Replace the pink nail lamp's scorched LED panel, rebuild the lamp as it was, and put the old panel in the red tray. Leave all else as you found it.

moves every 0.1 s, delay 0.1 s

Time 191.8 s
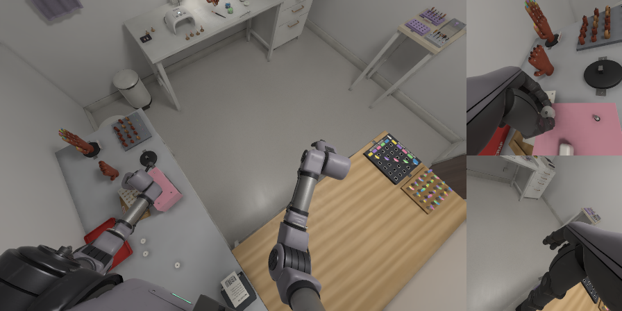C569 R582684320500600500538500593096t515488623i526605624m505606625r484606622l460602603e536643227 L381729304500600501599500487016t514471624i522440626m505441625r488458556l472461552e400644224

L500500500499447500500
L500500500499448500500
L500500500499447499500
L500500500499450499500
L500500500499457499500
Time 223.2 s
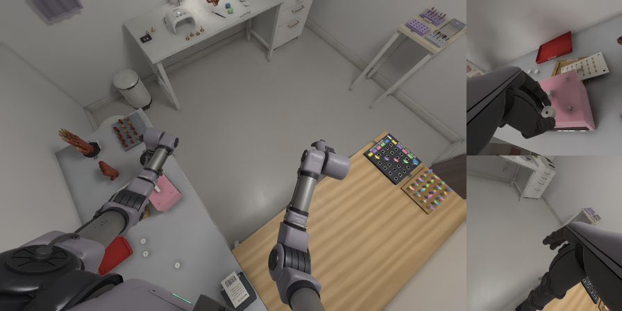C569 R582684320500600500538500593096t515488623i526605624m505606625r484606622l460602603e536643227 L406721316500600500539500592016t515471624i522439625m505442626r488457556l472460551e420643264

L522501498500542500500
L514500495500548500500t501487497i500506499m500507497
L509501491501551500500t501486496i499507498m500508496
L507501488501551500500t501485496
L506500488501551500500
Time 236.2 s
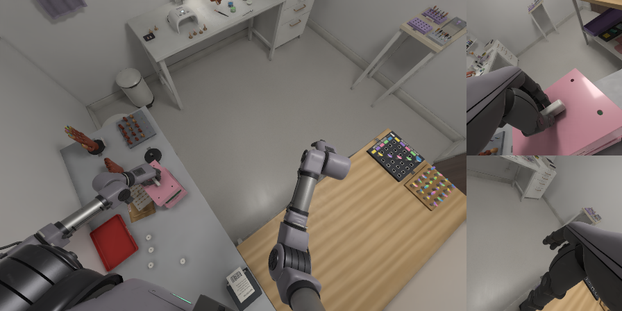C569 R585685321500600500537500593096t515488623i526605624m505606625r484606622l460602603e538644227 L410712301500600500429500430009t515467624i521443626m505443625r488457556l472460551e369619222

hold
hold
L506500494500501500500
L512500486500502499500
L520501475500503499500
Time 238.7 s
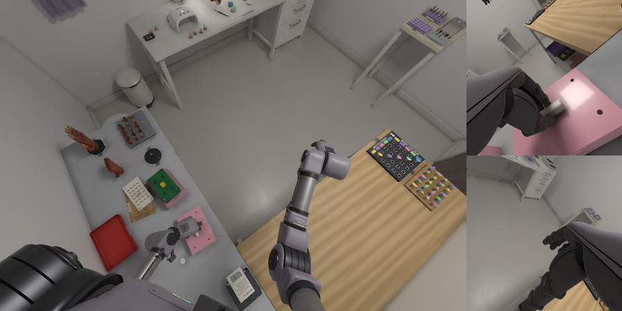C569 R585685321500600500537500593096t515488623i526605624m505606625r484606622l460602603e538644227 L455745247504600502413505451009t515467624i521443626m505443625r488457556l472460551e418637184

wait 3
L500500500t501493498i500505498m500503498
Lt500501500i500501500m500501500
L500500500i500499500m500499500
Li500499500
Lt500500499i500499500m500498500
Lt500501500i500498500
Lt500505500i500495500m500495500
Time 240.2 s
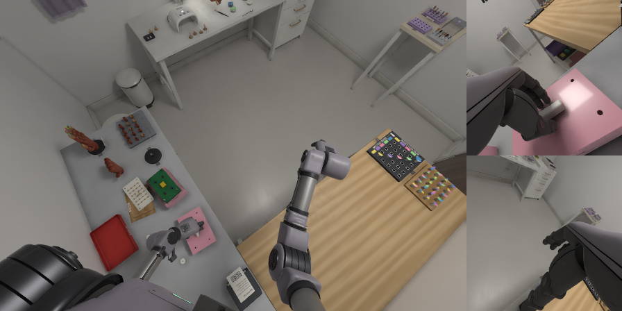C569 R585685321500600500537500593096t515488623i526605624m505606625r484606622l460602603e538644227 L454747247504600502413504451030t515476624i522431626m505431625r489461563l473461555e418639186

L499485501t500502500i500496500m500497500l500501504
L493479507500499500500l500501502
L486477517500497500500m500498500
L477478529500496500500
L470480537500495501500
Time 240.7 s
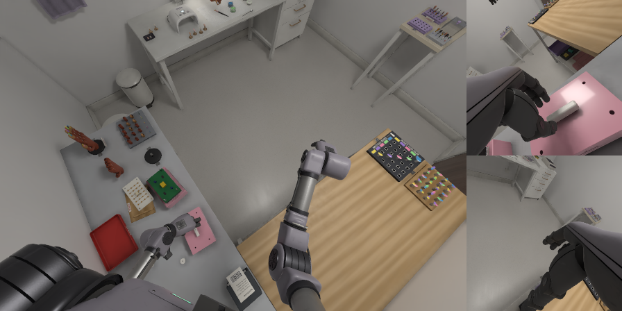C569 R585685321500600500537500593096t515488623i526605624m505606625r484606622l460602603e538644227 L450738252504600502414504449035t515478624i523428626m505429625r489460566l473462559e414636183

L466481542500494501500
L465481544499494501500
L466483543499494501500
L466484543500494501500
L464489543500494501500
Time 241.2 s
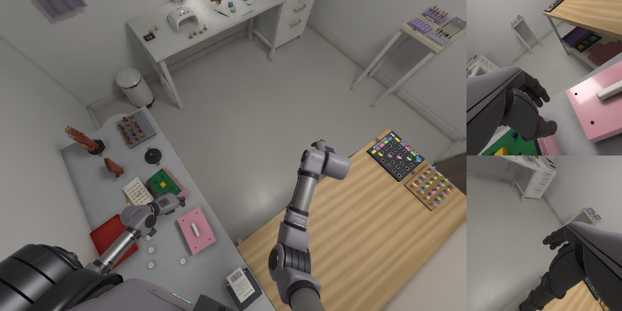C569 R585685321500600500537500593096t515488623i526605624m505606625r484606622l460602603e538644227 L432728275502600500420502440035t515478624i523428626m505428625r489460566l473462559e394633197

L464496544500494501500
L465499543500494501500
L468500540500494501500
L474500532500496501500
L482500523500497501500
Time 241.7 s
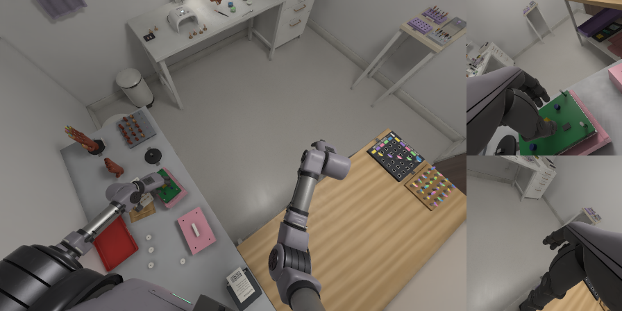C569 R584685321500600500537500593096t515488623i526605624m505606625r484606622l460602603e538644227 L413726297501600500427501432035t515478624i523428626m505428625r489460566l473462559e380630216

L490500512
L496500503
L499500500
hold
hold
L500504500
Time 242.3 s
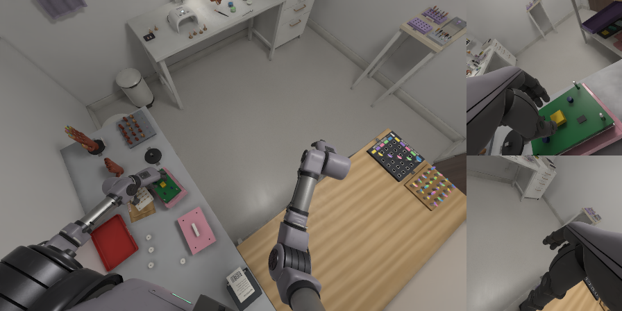C569 R585685321500600500537500593096t515488623i526605624m505606625r484606622l460602603e538644227 L409726302500600500428500430035t515478624i523428626m505428625r489460566l473462559e379629222

L501510500
L501516500
L501520499
L500519499
L500516499
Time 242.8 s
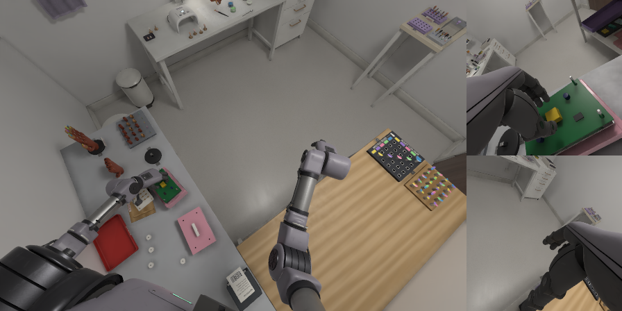C569 R585685321500600500537500593096t515488623i526605624m505606625r484606622l460602603e538644227 L410732302500600500428500430035t515478624i523428626m505428625r489460566l473462559e383633223

L500510500
hold
hold
Lt500499500i500502500
Lt500495500i499506500m500504500
Li499507500m500505500
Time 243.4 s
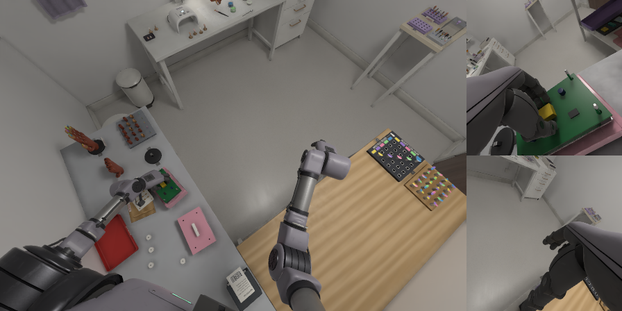C569 R585685321500600500537500593096t515488623i526605624m505606625r484606622l460602603e538644227 L410736301500600500428500430035t515478624i523428626m505428625r489460566l473462559e386636224

Lt500495500i499507499m500505500
Lt500496500i499507499m500505500
Lt500496500i499506500m500505500
Lt500496500i500502500m500505500
Lt500501500i500499500m500505500
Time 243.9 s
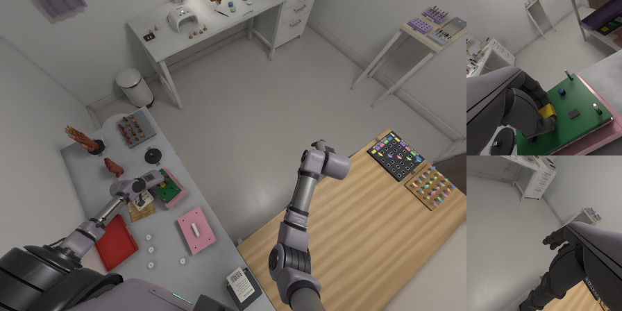C569 R585685321500600500537500593096t515488623i526605624m505606625r484606622l460602603e538644227 L410736301500600500428500430020t515472625i522437626m505436625r489460566l473462559e386636224

Lt500498499i500503499m500501499
Lt500492498i499506499m500502499
Lt501486496i499508498m500504498r500500497l500500497
Lt501484496i499509498m500506498
Li499509497m500506497r500500497
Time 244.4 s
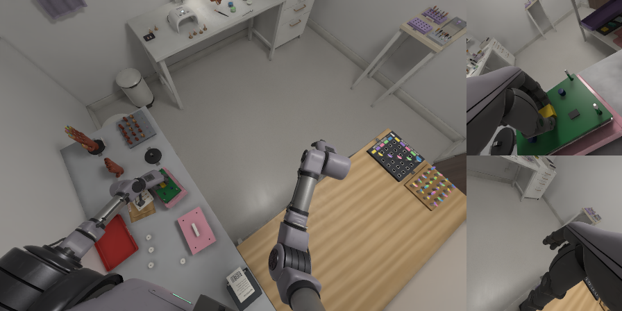C569 R585685321500600500537500593096t515488623i526605624m505606625r484606622l460602603e538644227 L410736301500600500428500430018t515471624i522438626m505438625r489460564l473462558e386636224

Lr500500497l500500498
Ll500500498
Lm500506498r500500497l500500498
hold
L500495500t502485496r500499497l500499498
L500488500
L499481500
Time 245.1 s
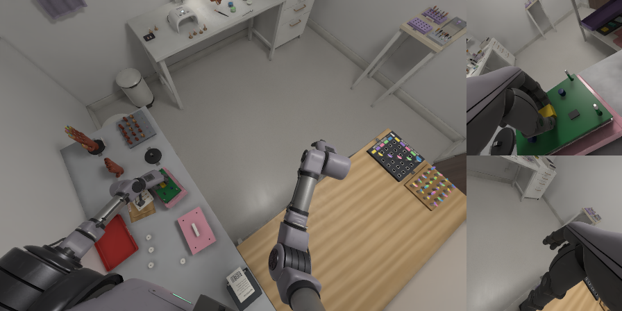C569 R585685321500600500537500593096t515488623i526605624m505606625r484606622l460602603e538644227 L410736301500600500428500430017t515471624i522439626m505438625r489460559l473462554e386636224

L499477500r500499499l500499498
L500477500
L500481500
L501488500r500499499l500499499
hold
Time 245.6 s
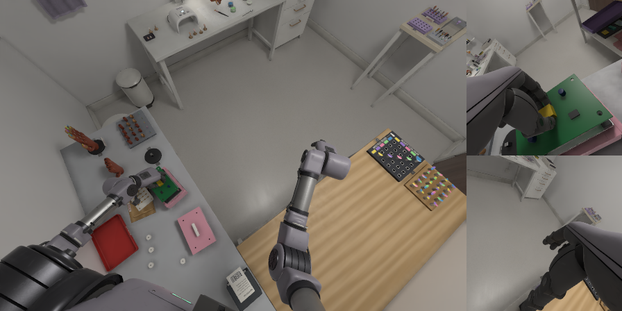C569 R585685321500600500537500593096t515488623i526605624m505606625r484606622l460602603e538644227 L410725301500600500428500430017t515471624i522439626m505438625r488458557l472461551e379629222

hold
L500500492500503500500
L500500482500507500500
L501500470500512500500
L502501461500515500500
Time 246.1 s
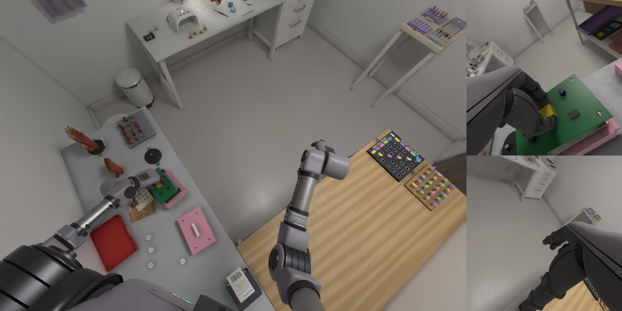C569 R585685321500600500537500593096t515488623i526605624m505606625r484606622l460602603e538644227 L410724298500600500425500434017t515471624i522439626m505438625r488458556l472460551e376627220

L502501455500518500500
L502501452500519500500
L502501452499519500500
L502501453499519500500
L502501452499520500500
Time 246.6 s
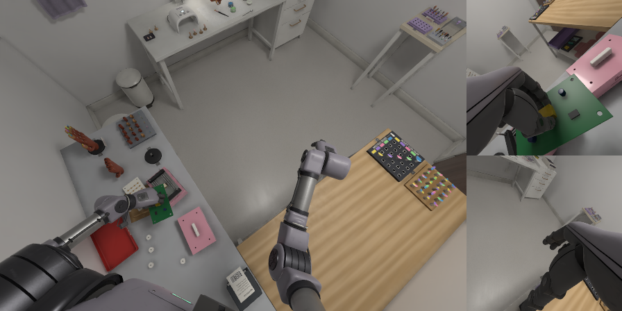C569 R585685321500600500537500593096t515488623i526605624m505606625r484606622l460602603e538644227 L411724274500600500408500461017t515471624i522439626m505438625r488458556l472460551e371618213

L502501452499519500500
L502503453499519499500
L502507452500519499500
L502514453500519500500
L502519454499518500500
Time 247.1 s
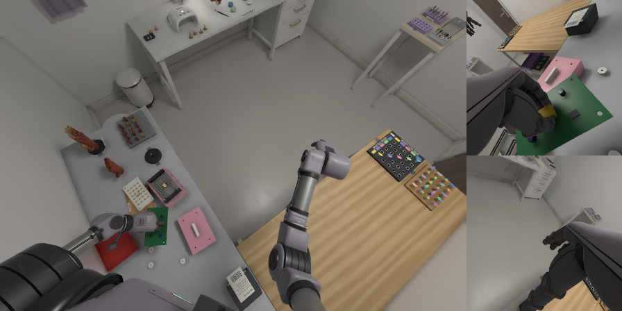C569 R584685321500600500537500593096t515488623i526605624m505606625r484606622l460602603e538644227 L412726249500600501400500496017t515471624i522439626m505438625r488458556l472460551e370614204

L503521455499518500500
L502522454499519500500
L502522454499519501500
L502522454500518501500
L502522455500518500500
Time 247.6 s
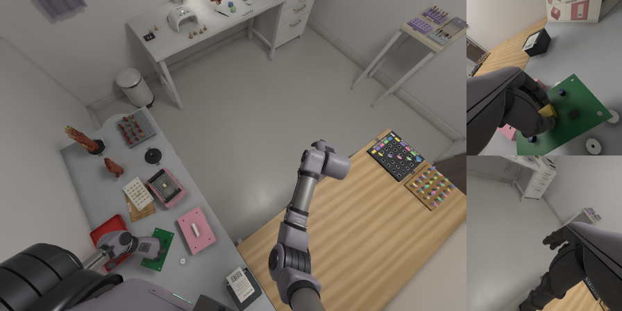C569 R585685321500600500537500593096t515488623i526605624m505606625r484606622l460602603e538644227 L414737224500600500405500530017t515471624i522439626m505438625r488458556l472460551e383621192

L502522455499518500500
L502522455499519500500
L502522455500518501500
L502522459500516501500
L502522465500514500500
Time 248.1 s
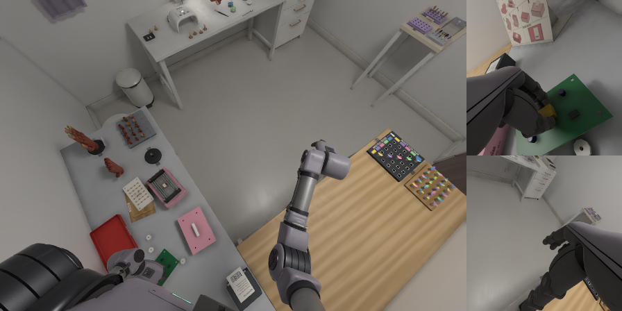C569 R585685321500600500537500593096t515488623i526605624m505606625r484606622l460602603e538644227 L415749199500600500420500560017t515471624i522439626m505438625r488458556l472460551e398628184

L501520478499509500500
L500516490499504501500
L500509499
hold
L499500500500500500500
